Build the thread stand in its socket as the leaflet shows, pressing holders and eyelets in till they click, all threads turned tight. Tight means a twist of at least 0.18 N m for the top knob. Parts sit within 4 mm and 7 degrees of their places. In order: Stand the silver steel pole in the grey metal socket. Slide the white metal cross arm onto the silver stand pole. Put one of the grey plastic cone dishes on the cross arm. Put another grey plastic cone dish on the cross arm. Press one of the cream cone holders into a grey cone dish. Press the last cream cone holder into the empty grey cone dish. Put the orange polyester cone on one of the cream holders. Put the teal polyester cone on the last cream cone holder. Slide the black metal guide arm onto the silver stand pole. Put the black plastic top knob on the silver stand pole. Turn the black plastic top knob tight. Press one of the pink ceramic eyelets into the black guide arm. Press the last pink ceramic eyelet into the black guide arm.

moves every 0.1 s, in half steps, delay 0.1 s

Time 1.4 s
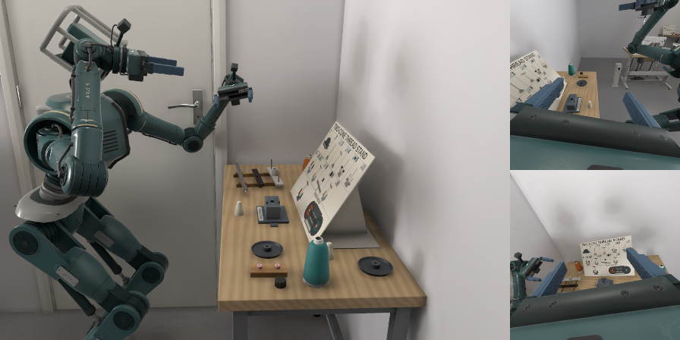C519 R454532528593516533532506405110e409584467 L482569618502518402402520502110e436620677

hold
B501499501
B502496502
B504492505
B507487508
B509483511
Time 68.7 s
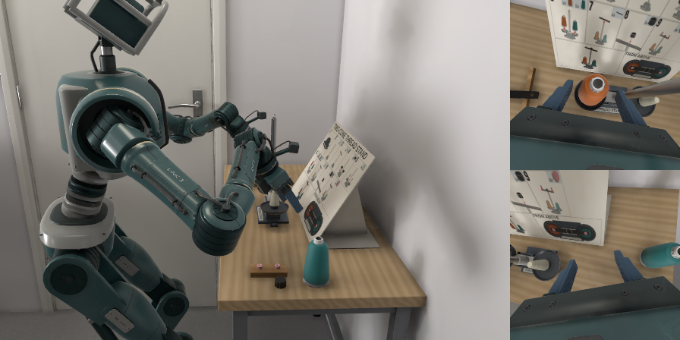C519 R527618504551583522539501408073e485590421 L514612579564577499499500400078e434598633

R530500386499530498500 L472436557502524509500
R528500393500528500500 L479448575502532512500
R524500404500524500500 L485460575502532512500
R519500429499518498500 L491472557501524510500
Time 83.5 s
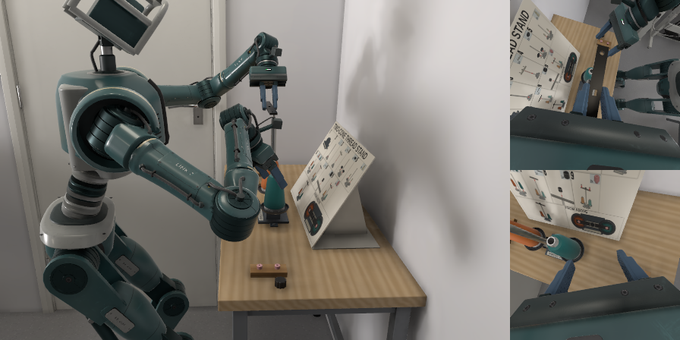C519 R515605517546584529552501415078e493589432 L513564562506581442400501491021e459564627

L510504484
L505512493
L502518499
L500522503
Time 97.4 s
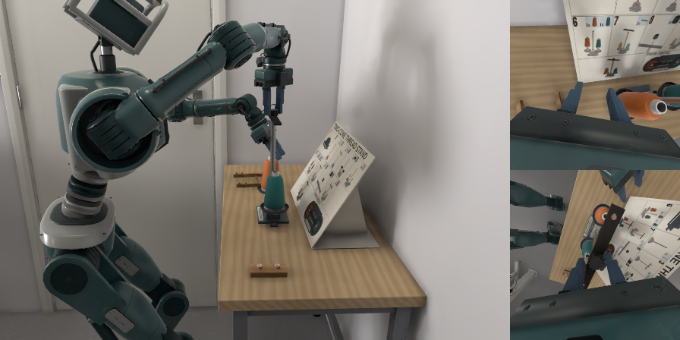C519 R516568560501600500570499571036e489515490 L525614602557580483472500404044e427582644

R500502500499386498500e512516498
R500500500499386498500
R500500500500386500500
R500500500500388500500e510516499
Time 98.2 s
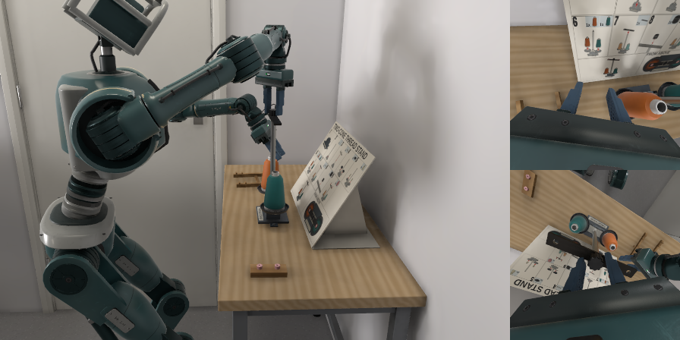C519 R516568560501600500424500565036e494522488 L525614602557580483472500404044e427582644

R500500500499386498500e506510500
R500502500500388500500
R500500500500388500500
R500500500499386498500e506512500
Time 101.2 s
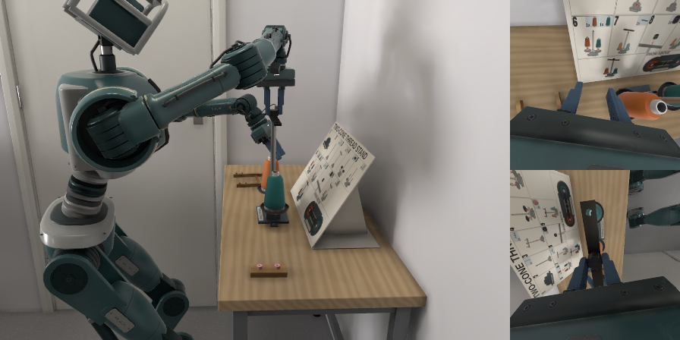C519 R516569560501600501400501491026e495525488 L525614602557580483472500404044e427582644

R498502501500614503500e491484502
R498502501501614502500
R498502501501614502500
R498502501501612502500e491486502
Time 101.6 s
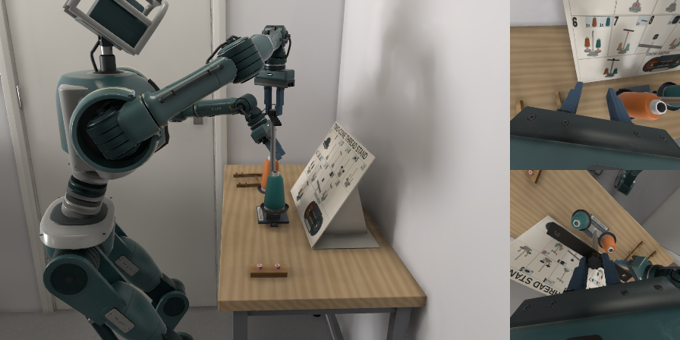C519 R516569560502600500426501567026e494522488 L525614602557580483472500404044e427582644

R498502501501612502500
R498502501501614502500e488482502
R498502501501614502500
R498502501501614502500
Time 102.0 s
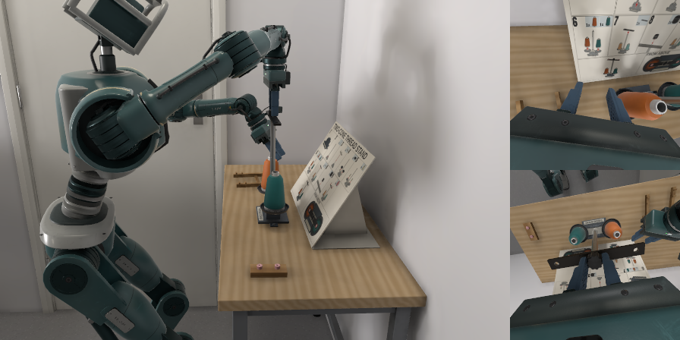C519 R516569560502600500499500600026e492519489 L525614602557580483472500404044e427582644

R498502501501614502500e485482504
R498502501501614502500
R498502501501614502500
R498502501501612502500e485482504
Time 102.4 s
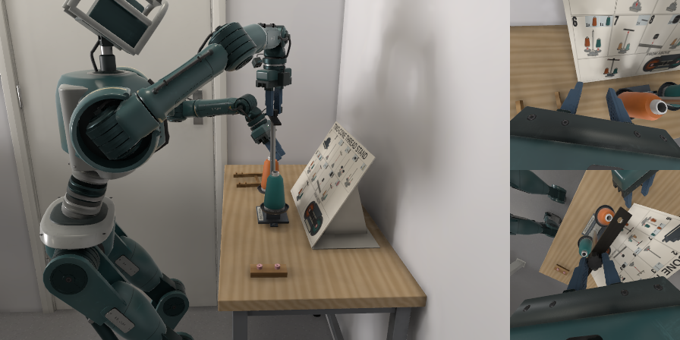C519 R516569560501600500573499569026e489516490 L525614602557580483472500404044e427582644

R498502501501606502500
R498502501501568502500
R498502501500526500500
hold
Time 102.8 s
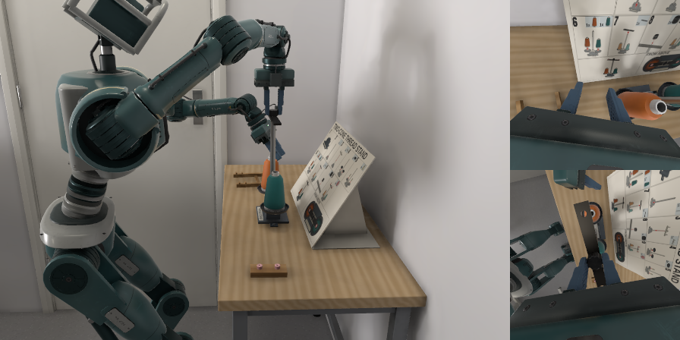C519 R516569560501600500600499506026e486513491 L525614602557580483472500404044e427582644

hold
R500500500501488502510
R500498500500470500500
R500498500500436500500e506508495
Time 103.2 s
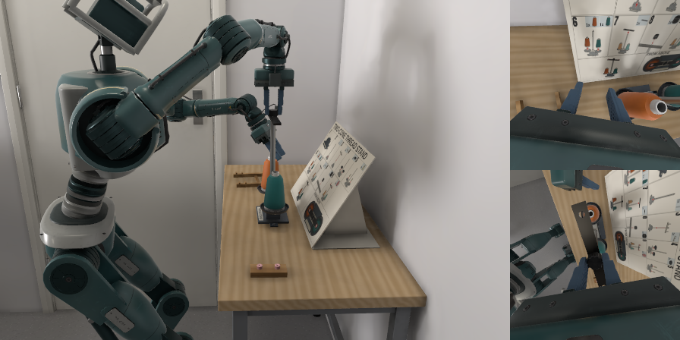C519 R516569560501600500600499507031e487513491 L525614602557580483472500404044e427582644

R500498500500406500500
R502498499500390500500
R502500499499388498500e513516494
R502500499499388498500
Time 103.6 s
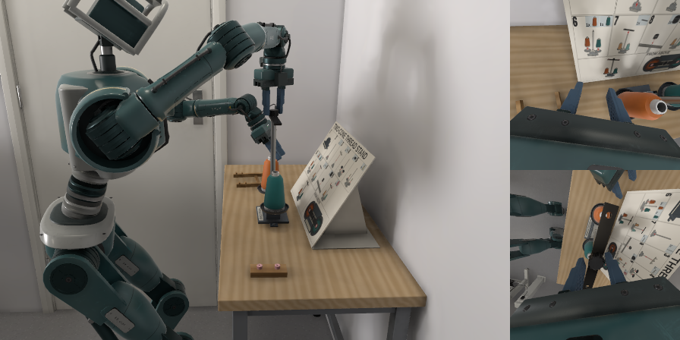C519 R516568560501600500578499562036e489516490 L525614602557580483472500404044e427582644

R500500500499386498500e510514497
R500500500500386500500
R500500500500388500500
R500500500499388498500e509514498
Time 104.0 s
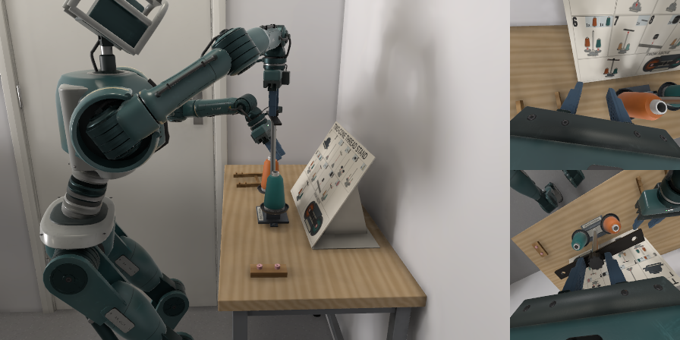C519 R516568560501600500508500600036e492519489 L525614602557580483472500404044e427582644

R502500499499388498500
R500500500499386498500
R500500500500386500500e507514499
R500500500500386500500
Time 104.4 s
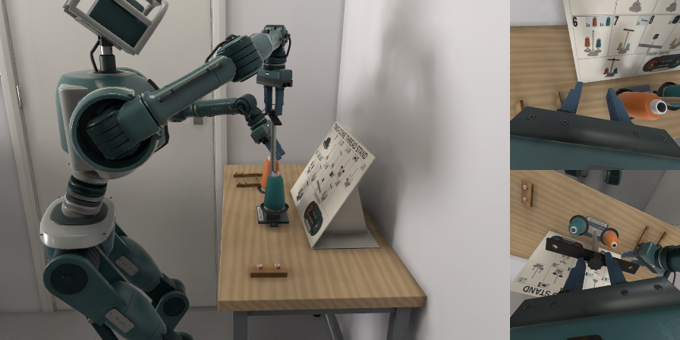C519 R516568560501600500433501574036e494523488 L525614602557580483472500404044e427582644

R500500500499388498500
R500500500499388498500e506512500
R500500500499386498500
R500500500499386498500
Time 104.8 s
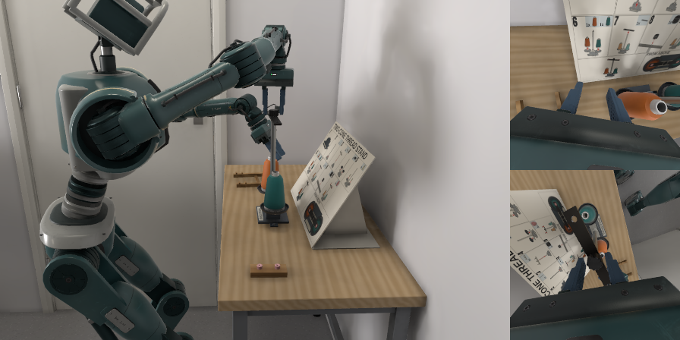C519 R516568560501600500400501502036e495525488 L525614602557581483472500404044e427582644

R500502500499388498500e506510500
R500500500500388500500
R502500499499386498500
R502500499499386498500e504510502
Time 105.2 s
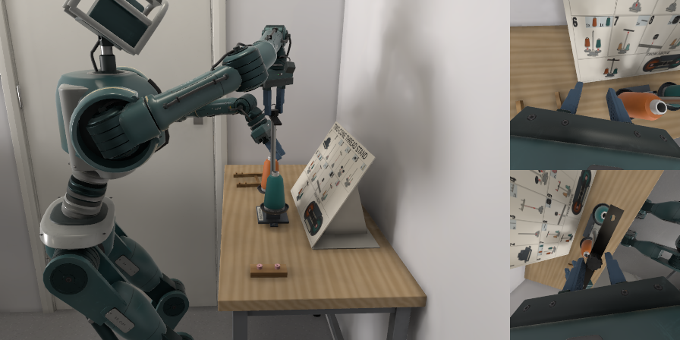C519 R516568560501600500431501428036e497528489 L525614602557580483472500404044e427582644

R500500500499386498500
R498500501500388500500
R500502500500394500500e503508500
R500500500500432500500
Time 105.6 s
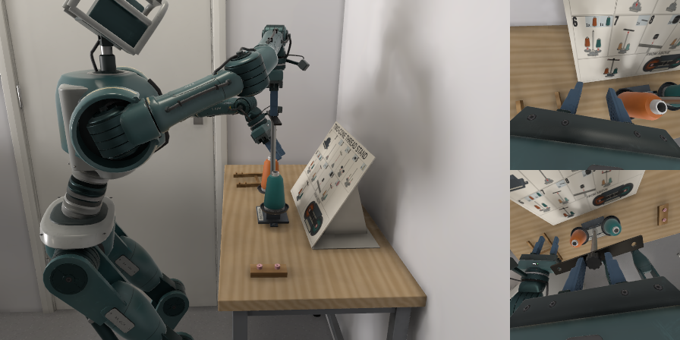C519 R516568560501600500506500400036e498531489 L525614602557580483472500404044e427582644

hold
R500500500500496500500
hold
hold
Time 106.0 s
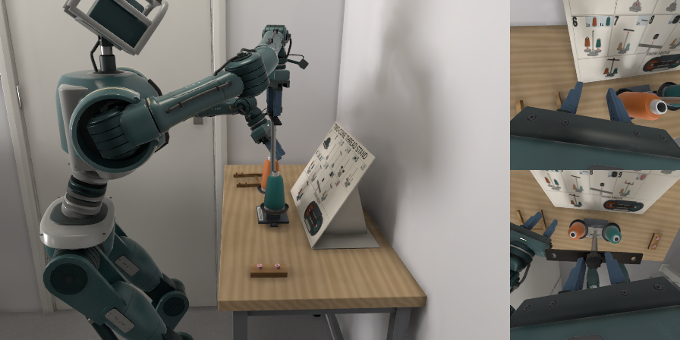C519 R516568560501600500535500406036e498531489 L525614602557580483472500404044e427582644

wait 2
R500502500500512500464
R500502500500530500500
R500502500500562500500
R500500500500594500500e496490498
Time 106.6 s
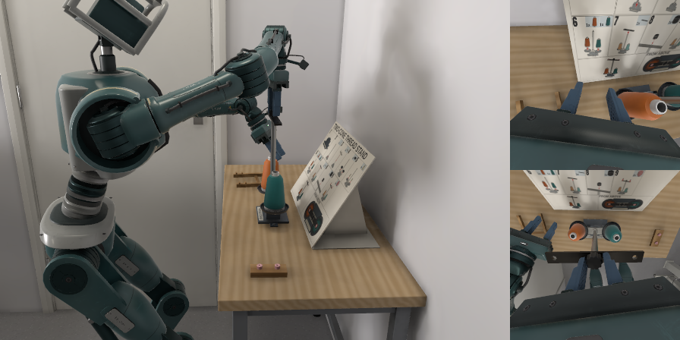C519 R516569560501600500526500403028e498531489 L525614602557580483472500404044e427582644

R500500500500610500500
R500500500500614500500
R500500500501614502500e494486500
R500500500501614502500
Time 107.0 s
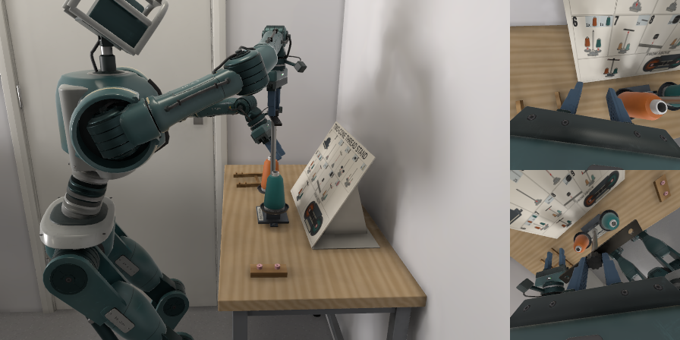C519 R516569560501600500455501411027e497529489 L525614602557580483472500404044e427582644

R500500500501614502500
R500500500501614502500e494486500
R498500501501614502500
R498500501501614502500
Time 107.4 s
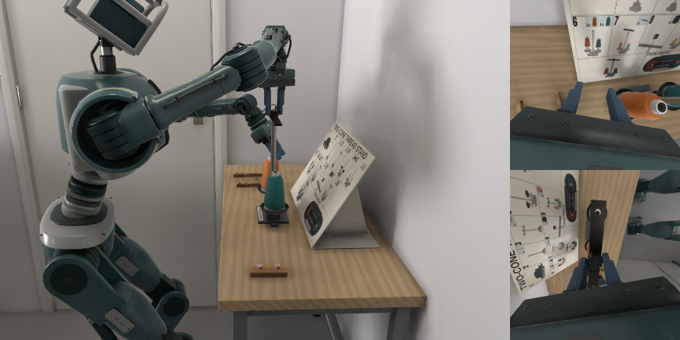C519 R516569560501600501404501473027e496527488 L525614602557581483472500404044e427582644

R498500501501612502500e493484501
R500500500501612502500
R497500500501614502500
R498500501501614502500e492486499
